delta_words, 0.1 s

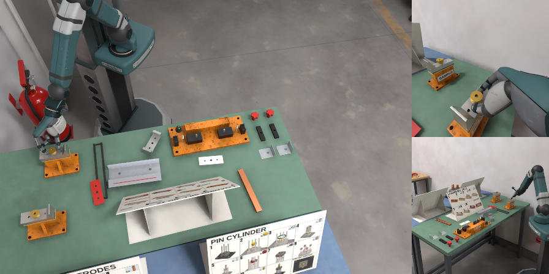R -537 1133 586, 29 79 -54, -88 0 -47, 14, tips 11 28 124, 15 69 126, 7 45 63. Base. Camera 1259, 6 86 51, 100 -7 0

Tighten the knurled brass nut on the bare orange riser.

R up 2 near 2 open 16t503484500i501513499m500499504 B500500500
